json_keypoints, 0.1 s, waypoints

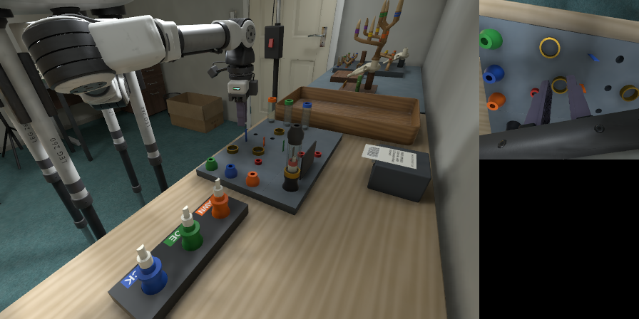R 586 191 126, 0 0 -100, -39 92 0, 21. Camera 947 -325 387, -50 68 -54, 82 57 -4
{"arm": {"points": [586.5, 191.2, 245.9, 594.6, 171.7, 125.9, 578.4, 209.8, 125.8]}}

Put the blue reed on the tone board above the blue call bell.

{"arm": {"points": [564.1, 241.1, 223.0, 565.3, 220.7, 102.9, 562.9, 262.1, 103.0]}}
